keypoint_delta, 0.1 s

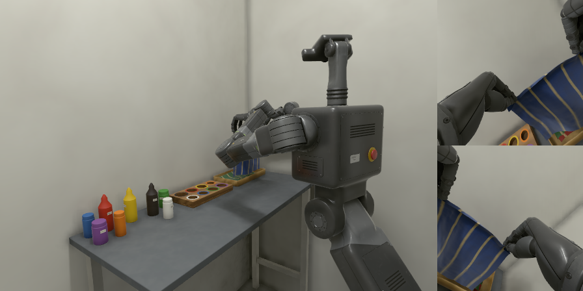R 229 151 1547, -42 87 26, -73 -49 47, 0, tips 13 46 123, 22 48 125, 1 51 127, -13 47 122, -28 49 110. L 102 150 1399, -33 87 37, 57 50 -66, 0, tips 13 -47 123, 22 -47 124, 4 -49 126, -13 -47 122, -28 -49 109. Base. Camera 448, 0 16 99, 100 3 0

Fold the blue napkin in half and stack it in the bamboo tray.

R500500499501499501501499501t507531483i496482491m503488494r500501500l500500500 L499500498500501500500500500t507470483i497517492m501512494r500499500l500499500 B521491491
